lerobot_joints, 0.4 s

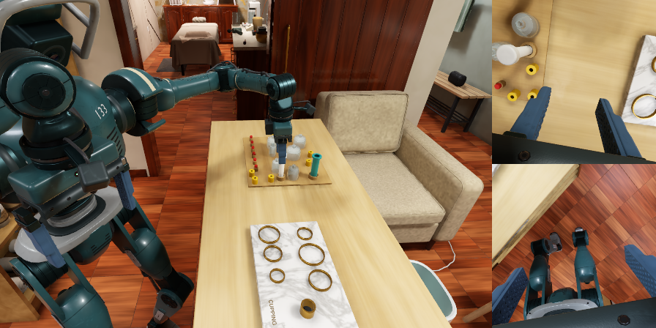R joints 124 42 -88 114 -57 101 -104, 341 -142 331, 0 0 -100, 0 -100 0, 110. L joints 84 76 -74 108 88 -99 61, 417 394 177, 6 5 -100, 49 -87 -1, 52. Torso joints 418. Base. Camera 667 -290 637, -39 72 -57, 88 48 0
{"right_j1.pos": 123.8, "right_j2.pos": 41.9, "right_j3.pos": -88.4, "right_j4.pos": 113.8, "right_j5.pos": -56.7, "right_j6.pos": 101.0, "right_j7.pos": -104.4, "right_grip.pos": 100, "left_j1.pos": 83.9, "left_j2.pos": 75.8, "left_j3.pos": -73.5, "left_j4.pos": 108.1, "left_j5.pos": 87.8, "left_j6.pos": -99.2, "left_j7.pos": 60.8, "left_grip.pos": 47, "t1.pos": 418.4, "forward.pos": 0.0, "left.pos": 0.0, "turn_left.pos": 0.0}

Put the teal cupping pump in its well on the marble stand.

{"right_j1.pos": 123.7, "right_j2.pos": 41.9, "right_j3.pos": -88.4, "right_j4.pos": 113.9, "right_j5.pos": -56.8, "right_j6.pos": 100.9, "right_j7.pos": -104.3, "right_grip.pos": 100, "left_j1.pos": 83.7, "left_j2.pos": 75.0, "left_j3.pos": -76.1, "left_j4.pos": 89.5, "left_j5.pos": 82.5, "left_j6.pos": -94.4, "left_j7.pos": 55.1, "left_grip.pos": 47, "t1.pos": 419.4, "forward.pos": -0.1, "left.pos": 0.0, "turn_left.pos": 0.0}
